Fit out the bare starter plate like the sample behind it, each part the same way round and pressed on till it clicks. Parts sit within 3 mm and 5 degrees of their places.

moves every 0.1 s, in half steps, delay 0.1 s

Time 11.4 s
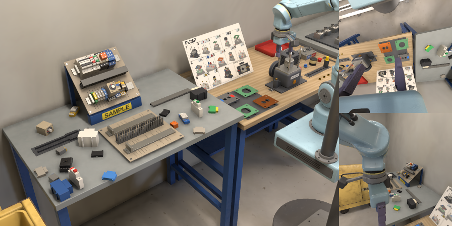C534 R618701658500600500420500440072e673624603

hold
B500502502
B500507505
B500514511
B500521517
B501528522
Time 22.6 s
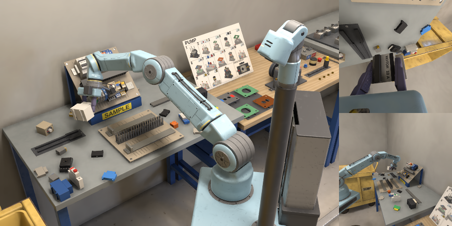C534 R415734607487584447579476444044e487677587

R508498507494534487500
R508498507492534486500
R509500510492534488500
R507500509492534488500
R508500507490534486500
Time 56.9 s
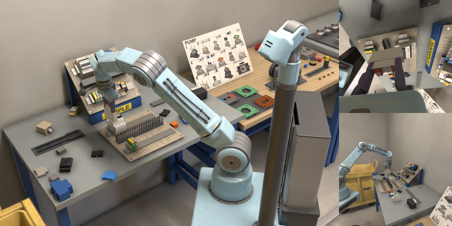C534 R432729610501600500439500579044e481655547

R543504589
R539526579500502500500
R527550557502502501500
R517572534
R509582521
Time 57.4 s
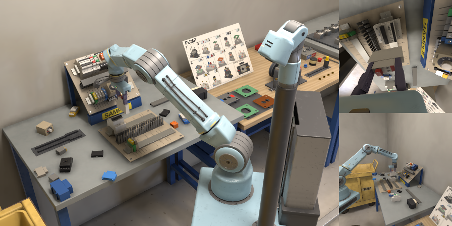C534 R442738631501600501441500581044e481662563

R506580513
R500570504500502500500
R496552499
R495528496
hold
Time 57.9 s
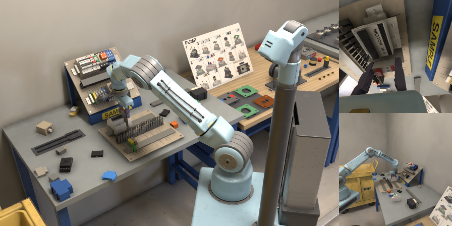C534 R442754633501600501442500581044e477668566

hold
hold
R495506496
R492512493498498499500
R493514495
R498512499
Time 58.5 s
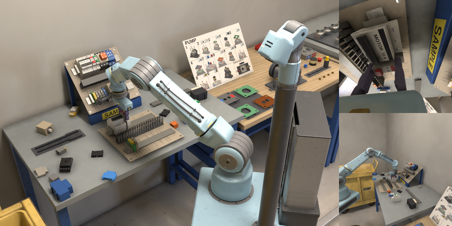C534 R441756632501600500441500581044e476670566

R498520499
R498530499
R498540499
R499550497502500501500
R501546498
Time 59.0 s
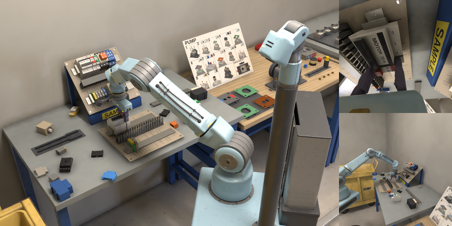C534 R441757632501600500441501581044e476671567

R500544500
R500524500
R500506500
R501502498
hold
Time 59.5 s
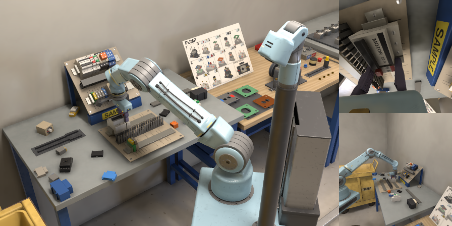C534 R441757632501600500441500581044e476671566

hold
R500500500
R500498500
hold
hold
R500498500500500500511
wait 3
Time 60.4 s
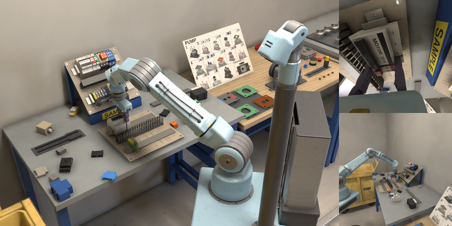C534 R441757632501600500441500581055e476671566

R500488500
R497466503
R517454511500502500500
R552460522500504500500
R583470529500504500500
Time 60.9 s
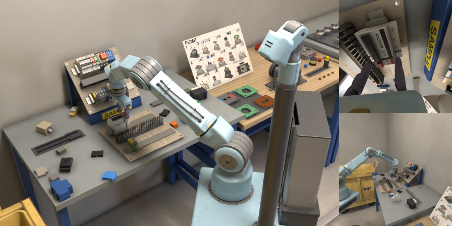C534 R442751633501600500441500581055e478668566

R595480532500504500500
R599490533500506500500
R601496534500506500500
R601502534500506500504
R601506534500506500500
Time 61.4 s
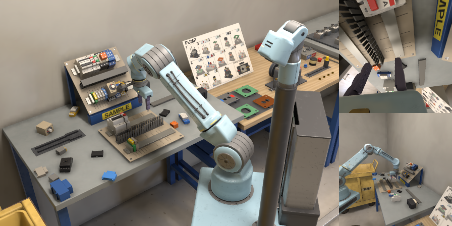C534 R467746642501600501445500584055e489659571

R599508533500506500500
R599510533498506499500
R599512533498506499500
R591512530500506500500
R587510529
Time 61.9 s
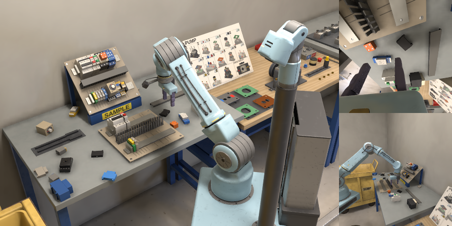C534 R494749651501600499450501587059e500657580

R582510527500504500500
R578512525500506500500
R574512526
R568510524500504500500
R559510520
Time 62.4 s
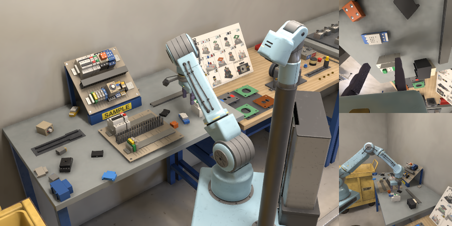C534 R516751659500600500454500589059e510658589

R540506513
R517502506501502498500
R504500501
hold
hold
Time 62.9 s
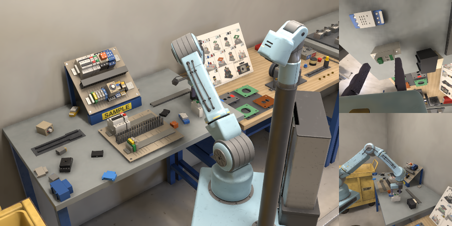C534 R525753662501600500456501590059e514659592

R502514501
R504530501
R506538502
R504534500501500498500
R503520497
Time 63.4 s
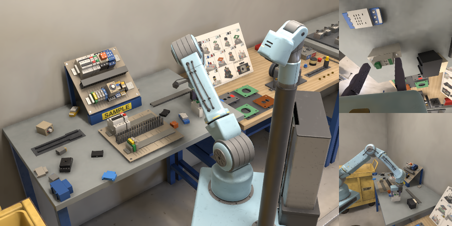C534 R526758662501600500456501590059e513662595

R501508496
R501500496
R501500498
hold
R500500500500500500460
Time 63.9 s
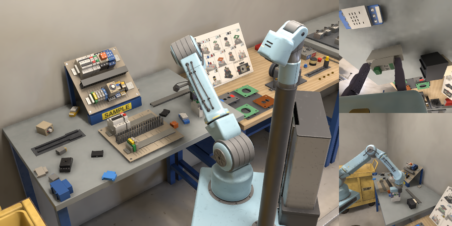C534 R527761661502600500456501590059e513663595

R500500500500500500460
R500500500500500500460
R500500500500500500460
R500500500500500500490
R500500500500500500490
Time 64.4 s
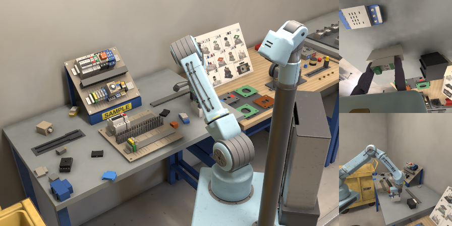C534 R527761661502600500456501590044e513663595

R498496499500500500490
R493476497
R482452496500498500500
R462438488500496500500
R441434482500496500500
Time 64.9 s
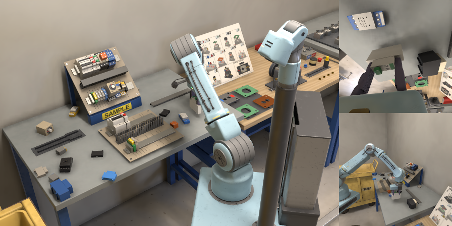C534 R524754661502600500455501589044e513660593

R423446477499496502500
R412460473499496502500
R406478471500494500500
R404488470500494500500
R404496472500494500500
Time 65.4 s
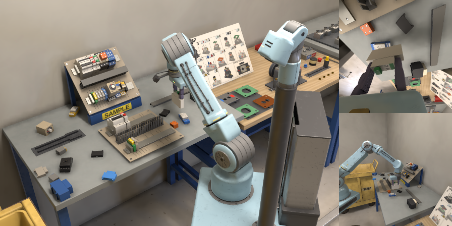C534 R501743653501600500451500587044e505654581

R402498471500494500500
R402498470499494502500
R402498470499494502500
R406502471498494499500
R406506471
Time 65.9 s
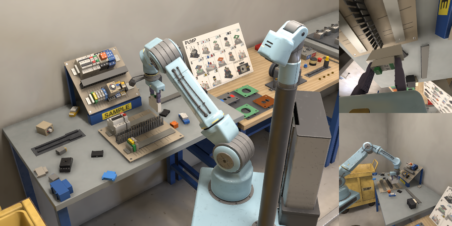C534 R475742645501600500446500584044e494656573

R410514472499496502500
R416522474499494502500
R425530478500494500500
R429536478
R447540482
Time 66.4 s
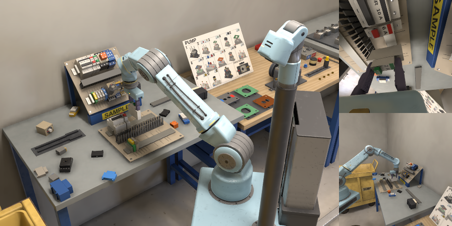C534 R452748638501600500442501582044e484663569

R472536489500498500500
R489522496
hold
hold
R501498498
R499500497
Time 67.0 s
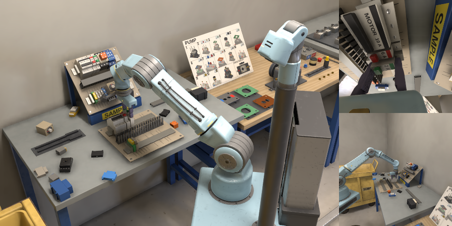C534 R446754635501600500441501581044e479669569

R494504498
R493508497499500502500
R495510496
R495512496
R494518498
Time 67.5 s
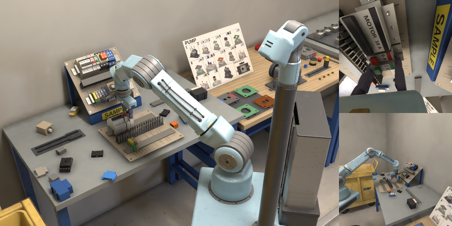C534 R446756635501600500442501581044e478669569

R494524498
R495534496
R495542496
R494542498
R494538498
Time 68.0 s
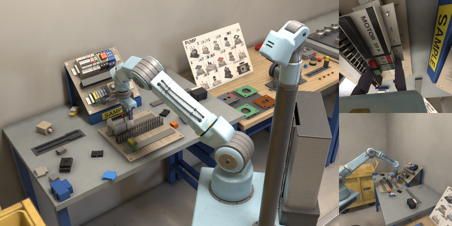C534 R446757635501600500442501581044e477671569

R494520498
R494502498
R496496499
hold
hold
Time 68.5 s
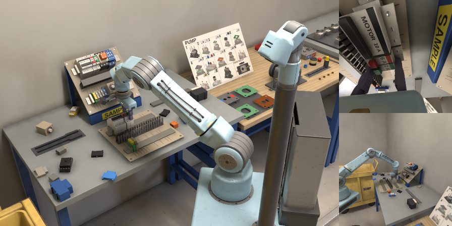C534 R446757635501600500442501581044e478670569

R496496499499500502511
hold
hold
hold
R499490502
R497474503
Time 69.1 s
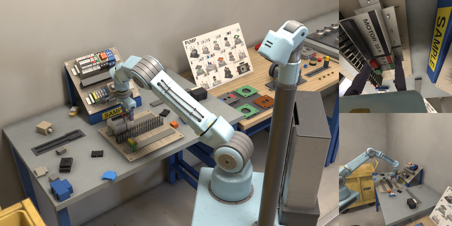C534 R445757635501600500442500581055e478670569

R498460506
R499456504
R499464502
R500482500
hold
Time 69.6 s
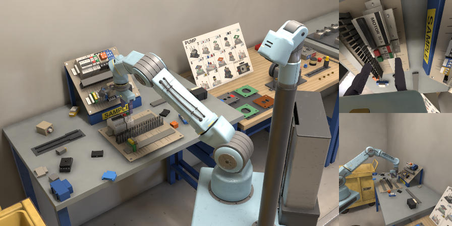C534 R445747636500600500442500581055e480667568

hold
hold
B498497500
B491490500
B481481500
B472471500
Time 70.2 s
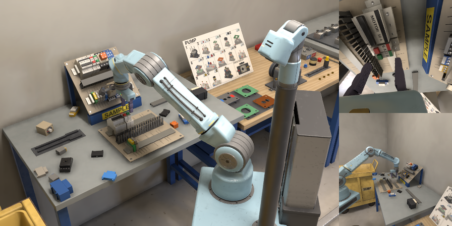C534 R446747637501600500442501581055e482666569

R502500501 B465463500
B461459499
B459456499
B458456500
B461460500
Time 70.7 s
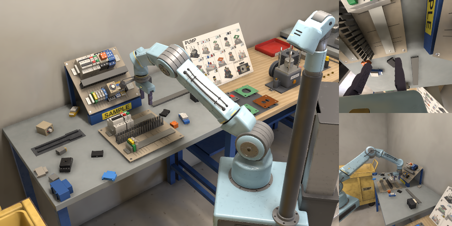C534 R468747653500600500442500581055e504666585

B467465500
B474473500
B482482500
B493491500
hold
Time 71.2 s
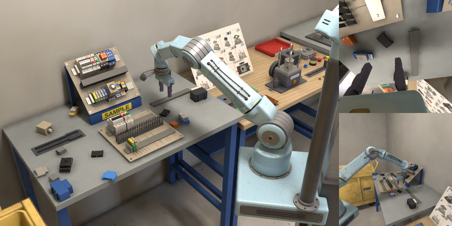C534 R489747667500600500442500581055e524666599

hold
hold
hold
hold
hold
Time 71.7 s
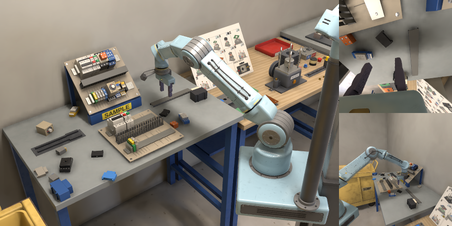C534 R488747667500600500442500581055e524666600

R508498507498508499504
R518494513496518499500
R526492521495528496500
R532492523495532496500
R535496526493536495500
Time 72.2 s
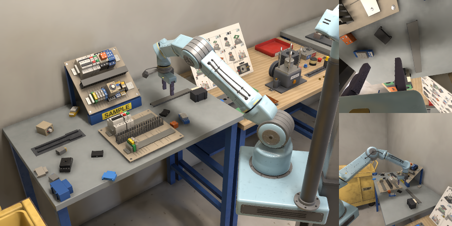C534 R492746670502600497453503588059e524667602

R536498529494536493500
R534502528494536493500
R533502525496536494500
R535506526497536492500
R534512528495536492500
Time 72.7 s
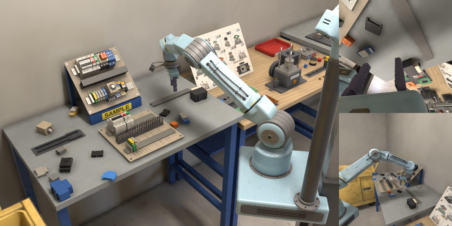C534 R501745678505599491485510598059e525671608

R534516528495536492500
R535518526497536492500
R535520526497536492500
R536522529497536490500
R535522526497534490500
